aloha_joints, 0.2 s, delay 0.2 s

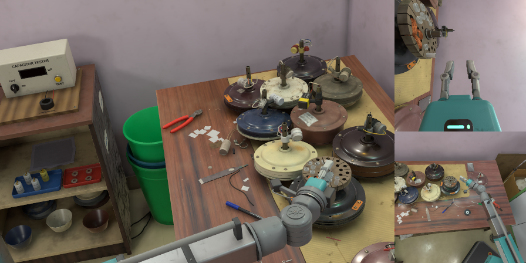R joints -57 107 110 89 -39 -1, 408 780 978, -10 99 -1, -4 1 100, 24. Torso joints 480. Camera 820 -99 1811, -55 60 -58, 79 60 -13
[-0.998, 0.107, 0.110, 1.556, -0.674, -0.026, 0.34, 0.480]

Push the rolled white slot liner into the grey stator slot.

[-0.997, 0.108, 0.111, 1.578, -0.676, -0.006, 0.34, 0.480]
